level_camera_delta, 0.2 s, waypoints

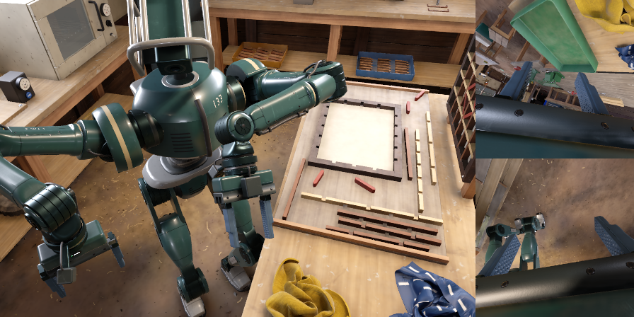R -331 645 384, 0 100 0, -85 0 -53, 110. L -1 565 409, 13 72 -68, 89 22 40, 63. Base. Camera 1715, -3 67 75, 100 5 0

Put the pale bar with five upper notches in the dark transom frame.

R500500500 L540510540506483501461 B500500500
